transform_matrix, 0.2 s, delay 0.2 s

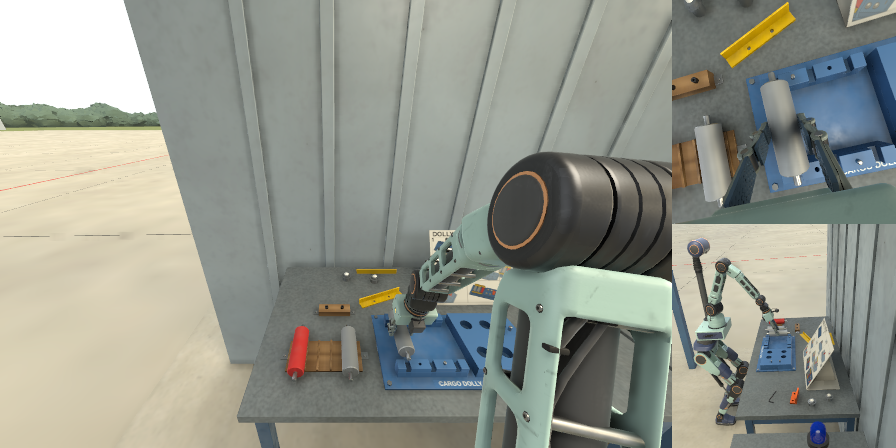R 513 -68 77, 38 0 -93, 1 -100 0, 46. Base. Camera 13 135 664, 91 0 -41, 0 -100 0
matrix: 0.926 0.006 0.377 0.513 0.007 -1.000 -0.001 -0.068 0.377 0.003 -0.926 0.077; gripper: 0.046
base: 0.000 0.000 0.000

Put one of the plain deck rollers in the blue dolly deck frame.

matrix: 0.930 -0.002 0.369 0.512 -0.001 -1.000 -0.004 -0.069 0.369 0.003 -0.930 0.062; gripper: 0.037
